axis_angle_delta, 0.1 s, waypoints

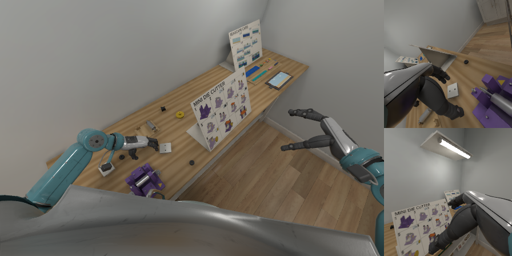R 367 -245 1210, 41 65 -64, 91 -22 35, 96, tips 15 -12 123, 21 106 124, 4 106 125. L 322 252 989, 3 -5 -100, -62 79 -6, 77, tips 15 -1 124, 23 -93 125, 7 -93 125. Base. Camera 92 11 1552, 57 9 -82, 15 -99 0

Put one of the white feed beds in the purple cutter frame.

right position: 0.0 0.0 0.0
left position: 2.2 -0.4 -0.8; rotation: 0.04 0.02 1.00 17.8; gripper: 7.7; thumb: -0.1 0.1 0.0; index: 0.0 0.0 0.0; middle: 0.0 0.0 0.0
base: 0.0 0.0 0.0
